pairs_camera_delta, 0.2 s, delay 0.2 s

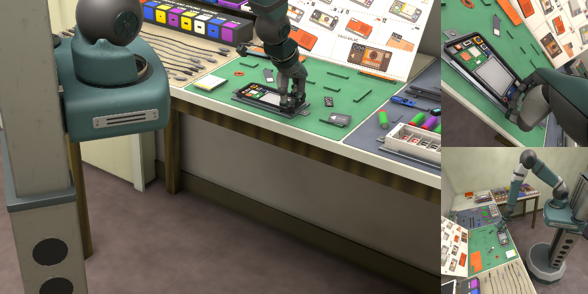R 166 -91 1611, 0 95 32, 60 -25 76, 0, tips 17 36 107, 19 53 108, 6 45 65. Base. Camera 767, 0 -86 -51

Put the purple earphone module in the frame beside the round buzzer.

position x=+0 y=+1 z=+0 rotation rx=+0.0 ry=-0.1 rz=+0.0 thumb thumb_x=+1 thumb_y=+3 thumb_z=-1 index index_x=+0 index_y=-2 index_z=-1 middle middle_x=+0 middle_y=-1 middle_z=+4 | base forward=+0 left=+0 turn_left=+0.0
